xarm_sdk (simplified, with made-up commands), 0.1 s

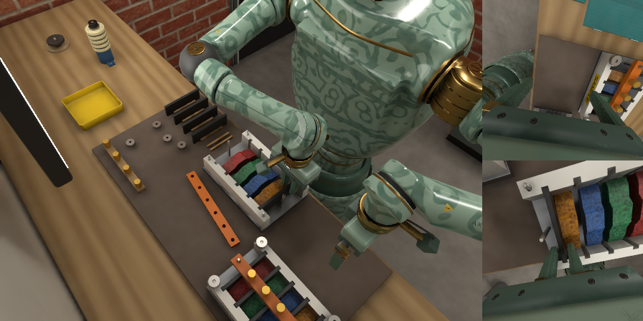R 363 76 869, 0 -1 -100, -1 -100 1, 20. L 404 283 955, 0 0 -100, 100 -1 0, 110. Base. Camera 737 325 1597, -37 -43 -82, -76 65 1
right.set_servo_cartesian([363.4, 76.0, 869.0, 179.6, 0.1, -0.6])
right.set_gripper_position(153)
left.set_servo_cartesian([403.6, 282.8, 955.4, 179.9, 0.1, 89.6])
left.set_gripper_position(850)
base.move(0.0, 0.0, 0.0)

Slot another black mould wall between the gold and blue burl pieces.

right.set_servo_cartesian([362.8, 75.2, 880.9, 179.6, 0.0, -0.6])
left.set_servo_cartesian([403.6, 282.7, 955.4, 179.9, 0.1, 89.6])
base.move(-0.1, 0.0, 0.0)
